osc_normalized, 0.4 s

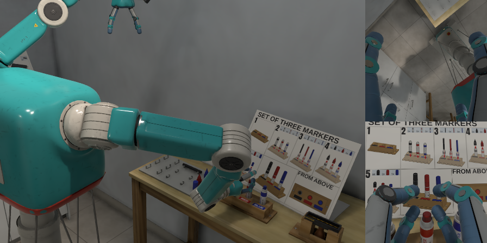R 500 -488 134, 96 -29 2, -19 -68 -70, 27, tips 0 -21 123, 21 0 124, 0 19 123, -21 0 123. L 476 50 578, 0 0 -100, 0 -100 0, 126, tips 0 73 123, 73 0 123, 0 -73 123, -73 0 123. Base. Camera -488 -851 751, 77 51 -38, 56 -83 3

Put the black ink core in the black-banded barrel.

[0.010, 0.261, 0.181, 0.188, 0.204, -0.115, 0.56, 0.000, 0.000, 0.000, 0.000, 0.000, 0.000, 0.000, 0.000, 0.000, 0.000, 0.000, 0.000, 0.000, 0.000, 0.000, 0.000, 0.000, 0.000, -1.00, 0.000, 0.000, 0.000, 0.000, 0.000, 0.000, 0.000, 0.000, 0.000, 0.000, 0.000, 0.000, 0.000, 0.000, 0.000]
